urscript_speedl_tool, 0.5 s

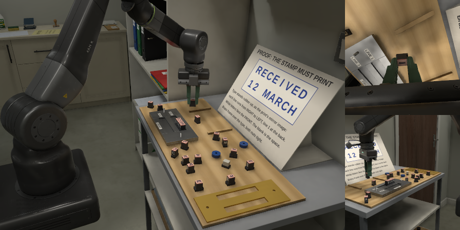R 76 471 1024, 0 100 0, 100 0 -6, 17. Base. Camera 554, 0 46 89, 100 0 0

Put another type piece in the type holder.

speedl(in_tool([-0.038, -0.035, -0.001, 0.01, 0.00, 1.75]), a=5)
rq_move(226)
set_base([0.000, 0.000, 0.000])
